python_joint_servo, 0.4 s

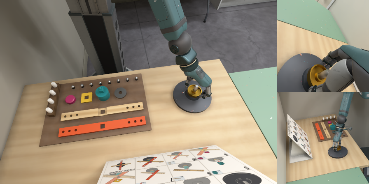R joints -57 78 68 -3 -1, 420 581 55, 1 0 -100, 53 85 0, 53, tips 15 11 125, 22 78 125, 4 78 126. Torso joints 820. Base. Camera 774 392 605, -51 -9 -86, -9 99 -5
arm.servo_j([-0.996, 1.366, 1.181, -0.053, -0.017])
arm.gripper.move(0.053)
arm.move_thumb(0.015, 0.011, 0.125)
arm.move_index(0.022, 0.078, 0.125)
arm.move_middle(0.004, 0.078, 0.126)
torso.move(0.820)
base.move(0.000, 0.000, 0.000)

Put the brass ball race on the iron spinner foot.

arm.servo_j([-0.996, 1.392, 1.158, -0.059, -0.017])
arm.gripper.move(0.038)
arm.move_thumb(0.016, 0.028, 0.123)
arm.move_index(0.021, 0.066, 0.123)
arm.move_middle(0.004, 0.071, 0.124)
